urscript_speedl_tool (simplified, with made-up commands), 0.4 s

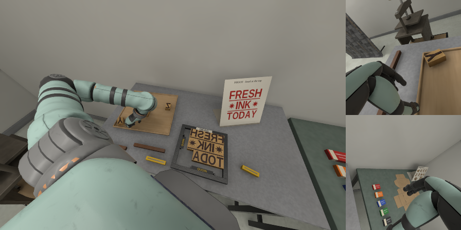R 473 14 64, 0 100 0, 97 0 25, 81, tips 13 -10 103, 18 89 104, 3 90 105. L -220 523 353, -7 97 25, 86 -7 51, 25, tips 13 -14 104, 13 -65 105, 5 -37 62. Base. Head 35 50. Camera 1474, -2 78 62, 100 2 0

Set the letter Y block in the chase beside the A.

right: speedl(in_tool([0.001, 0.000, 0.000, 0.00, 0.00, 0.00]), a=5)
right: rq_move(0)
right: set_thumb([0.000, 0.000, 0.000])
right: set_index([0.000, 0.000, 0.000])
right: set_middle([0.000, 0.000, 0.000])
left: speedl(in_tool([0.172, -0.121, 0.063, -0.04, 0.14, 0.46]), a=5)
left: rq_move(177)
left: set_thumb([0.000, 0.000, 0.000])
left: set_index([0.000, 0.000, 0.000])
left: set_middle([0.000, 0.000, 0.000])
set_base([0.000, 0.000, 0.000])
set_head([0.00, 0.00])
